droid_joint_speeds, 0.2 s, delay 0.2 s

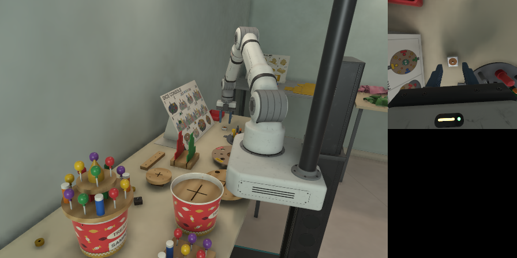R joints 71 55 86 0 38 19, 261 -575 58, 0 0 -100, -100 -1 0, 44. Torso joints 541. Base. Camera 115 964 642, 20 -90 -39, -97 -23 4

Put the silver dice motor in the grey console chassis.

[0.01, 0.17, -0.06, 0.00, -0.11, 0.01, 0.60, 0.001, 0.000, 0.000, 0.00]
